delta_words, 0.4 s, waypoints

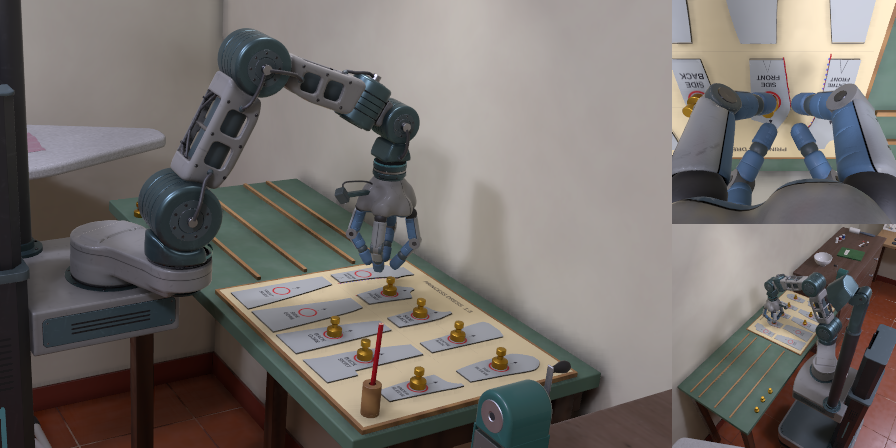R 131 703 1691, 0 100 0, 25 0 97, 30, tips 0 -24 157, 24 0 157, 0 24 157, -24 0 157. Base. Camera 770, 2 35 93, 100 -7 0

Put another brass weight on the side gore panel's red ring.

R left 119 up 4 away 86 tipaway 0 open 1t500500500i500500500m500500500r500500500 B500500500
